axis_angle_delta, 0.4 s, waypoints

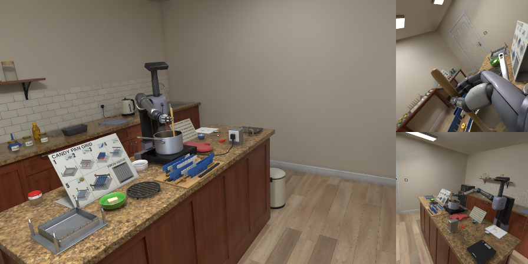R 787 -272 293, 86 50 -6, 50 -86 -4, 10, tips 13 24 105, 19 46 105, 4 47 105, -9 37 46. Base. Camera 2353 -1129 657, -80 54 -26, 58 81 -8

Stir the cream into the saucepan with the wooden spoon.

position: -9.1 -3.8 0.2; rotation: 0.44 -0.90 -0.03 0.2; gripper: 0.0; thumb: 0.2 2.8 -1.1; index: -0.3 -1.6 -0.8; middle: 0.0 -1.2 -0.6; ring: 0.0 0.0 0.0
base: 0.0 0.0 0.0
